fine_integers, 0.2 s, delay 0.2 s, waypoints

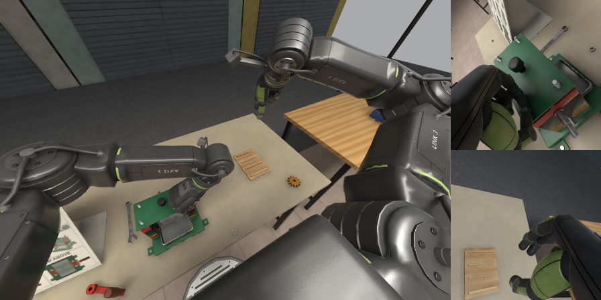R 414 -335 1156, 1 1 -100, 82 -57 0, 38, tips 15 21 124, 23 74 125, 6 73 125, -10 40 66, -21 39 59. L 328 -28 954, 0 0 -100, -17 -99 0, 1, tips 17 -35 106, 18 -57 108, 6 -44 63, -10 -42 57, -22 -41 51. Base. Head -28 47. Camera 92 -40 1423, 60 -32 -73, -47 -88 0
41369,-33491,115613,-27841,-14535,-182,3801,1525,2062,12443,2336,7377,12506,625,7347,12519,-962,4012,6624,-2102,3950,5925,32762,-2794,95427,-31298,2712,-19,75,1660,-3489,10559,1836,-5740,10786,644,-4387,6328,-1014,-4165,5659,-2171,-4113,5135,0,0,0,-4879,8204

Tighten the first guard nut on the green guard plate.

41415,-33486,115477,-27811,-14619,-176,3785,1513,2074,12443,2332,7365,12503,619,7397,12522,-962,4017,6583,-2081,3951,5938,33209,-2805,95227,-26750,16619,-61,12,1831,-4149,10201,1998,-4851,10356,645,-4430,6305,-1069,-4213,5621,-2094,-4020,5219,14,-4,-4,-4881,8203
